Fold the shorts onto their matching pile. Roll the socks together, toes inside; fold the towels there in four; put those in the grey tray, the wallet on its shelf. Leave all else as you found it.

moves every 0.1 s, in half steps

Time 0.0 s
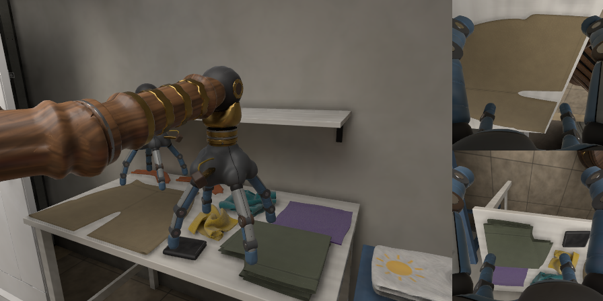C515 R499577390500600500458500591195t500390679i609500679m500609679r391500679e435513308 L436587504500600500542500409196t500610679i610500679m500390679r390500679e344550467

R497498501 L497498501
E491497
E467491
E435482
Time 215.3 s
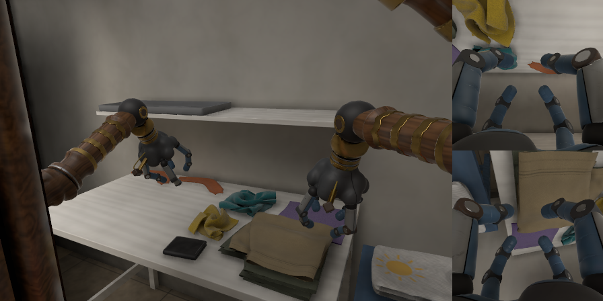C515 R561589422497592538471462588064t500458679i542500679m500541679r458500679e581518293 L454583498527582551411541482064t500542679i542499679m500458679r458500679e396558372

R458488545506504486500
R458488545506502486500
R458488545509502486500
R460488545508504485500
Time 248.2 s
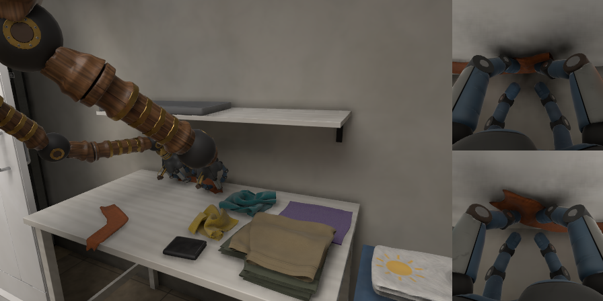C515 R486628590524579556456457579038t500472678i530501678m500530679r470500679e479549449 L447628624543575551412547504040t500528678i528499679m500468679r470500679e340561518

R495504498t500503501i496499501m500495500r506500500 L497504495t500497501i495501500m500504500r505500500
R494504497t500504501i496499501m500495500r506500500 L497504495t500496500i495501500m500504500r505500500
R494504497t500504501i495499500m500495500r506500500 L497504495t500496501i495501500m500504500r505500500
R496506497t500504501i495499500m500495500r506500500 L498504496t500497501i495501500m500505500r505500500
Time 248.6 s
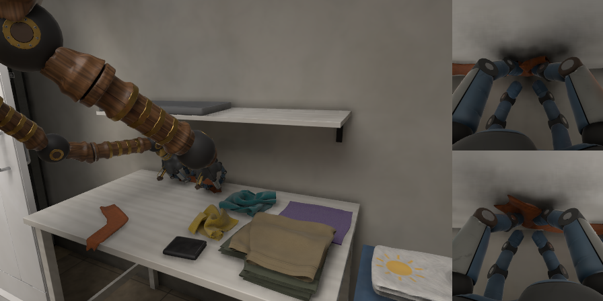C515 R485628590524579556456457579026t500479679i523501679m500524679r477500679e479550449 L447628623543575551412547504029t500521678i522499679m500473679r475500679e340562517

R495506496t500505500i495499500m500494500r506500500 L498504496t500497501i495501500m500505500r505500500
R495504496t500504500i495499500m500494499r506500499 L497504495t500496501i495501500m500505500r506500500
R495504496t500504500i496499500m500494499r506500499 L497504495t500496501i495501500m500505500r506500500
R496504497t500504501i496499501m500495500r506500500 L498504496t500496501i495501500m500505500r506500500
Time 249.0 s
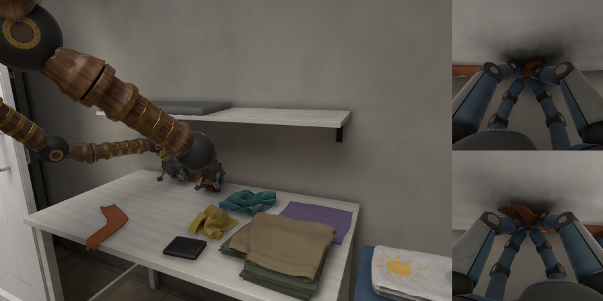C515 R485629590524579557456457579012t500486678i517501678m500518679r484500679e479550448 L447629622543575551412547504016t500514679i516499679m500479679r482500679e340562517

R495506498t500504501i496499500m500496500r505500500 L497504495t500496500i495501500m500505500r506500499
R494504497t500504500i496499500m500495500r505500500 L497504495t500496500i495501500m500505500r506500499
R494506497t500505500i495498500m500495500r506500499 L497506495t500495500i494501500m500505500r506500500
R494506497t500505500i494497500m500495500r507500499 L499506494t500495500i495502499m500506500r505500500
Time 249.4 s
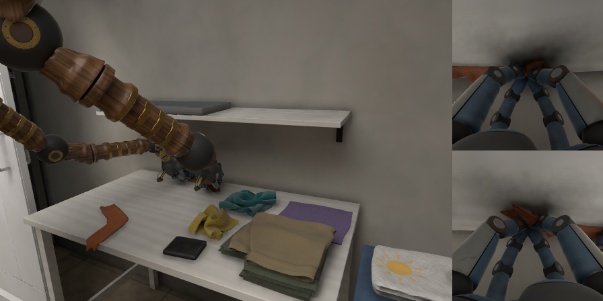C515 R484629589524579557456457579005t500489679i515503680m500514679r488501680e478551448 L447629622543575551412547504008t500511679i513497680m500484679r487500680e340562516

R494508497t500506499i499497499m500494499r508499500 L499508494t500494499i498503498m500506499r506500499
Rt500508500m500493499r509499500 Lt500493499m500507499r509501500
Rt500508499m500491500r510499498 Lt500497499i498504498m500507499r509501500
R495508498t500503499m500490500 Lt500499499m500508499r511501499
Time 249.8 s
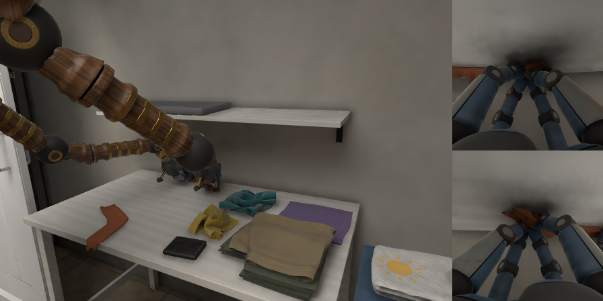C515 R484629589524579557456457579000t500493682i517505680m501512683r489502684e478551448 L447629621543574551412548504002t500509681i515496680m500487681r489499684e340562516

Rt500504497i496495498m499489497 Lt500499498m500510500
Rt500519489i477495487m499474481r530498483 Lm500511499
Rt500532480i462496473m498459465r547498467 Lt500490495i487504494m500517491r518501491
Rt500539472i454496462m498452453r556498453 Lt500478486i471504480m499533473r537501476
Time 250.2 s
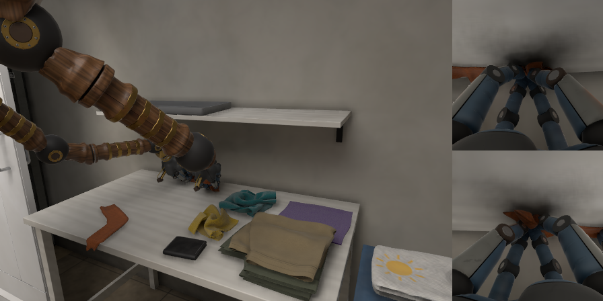C515 R484630589524579557456457579000t500494681i515506679m503510681r491504683e478551448 L447630621543574551412548504000t500509680i514497680m501491683r490500684e340562516

R495506498m497452455r555497454 Lt500467476i457503465m499545457r551500459
Rm497452456 Lt500465473i454504461m499547454r554500454
Lt500466474i455504462m499547457
hold
R494502497 L497502495
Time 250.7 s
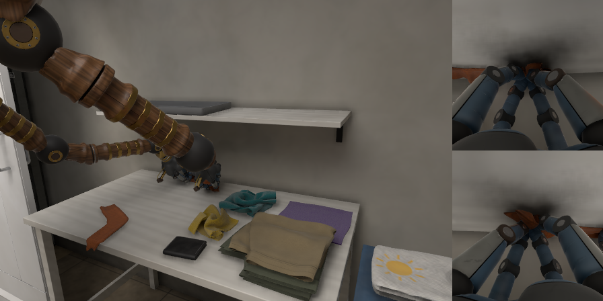C515 R484630589524579557456457579000t500495681i515506679m502510681r491504683e478551448 L447630621543575551412547504000t500507679i513496679m501491680r491499683e340563516

R493498495 L496498493
R490490489 L494490488
R486482482 L490482480
R484476477t500531478i461494471m498458465r547496464 L487476475
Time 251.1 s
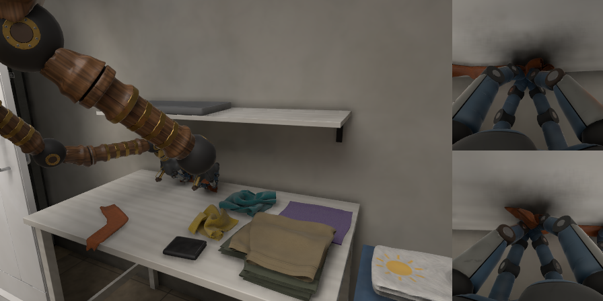C515 R482627586524579556456457579000t500495681i515506679m502510681r491504683e479552445 L446627618543575551412547504000t500507679i513496679m501491680r491499683e337565514

R484476474t500526484i468494479m498465474r539496473 L486476473
R484480474t500523486i472494482m498469478r535496477 L486480473
R484484474t500526483i467494478m498465473r540496472 L485484472
R484486472500500500500t500530480i463494473m498461468r545496467 L484486472
